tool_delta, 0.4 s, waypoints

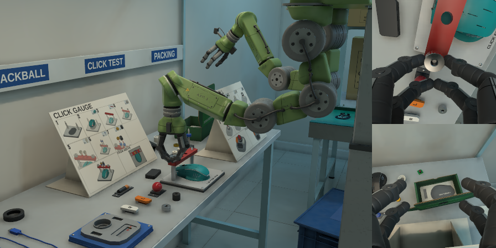R 116 197 1881, -57 74 35, 53 0 85, 74, tips 18 -45 146, 18 45 147, -18 45 147, -18 -45 147. L -43 462 1303, 0 100 0, 97 0 -23, 21, tips 18 19 147, 18 -19 146, -18 -6 143, -18 7 142. Base. Camera 562, 0 25 97, 100 -1 0

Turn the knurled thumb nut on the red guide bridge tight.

R500500500500500500501t500500500i500500500m500499500r500500500 L508485499500500608485t500493498i500507498m500496501r500505501 B500500500
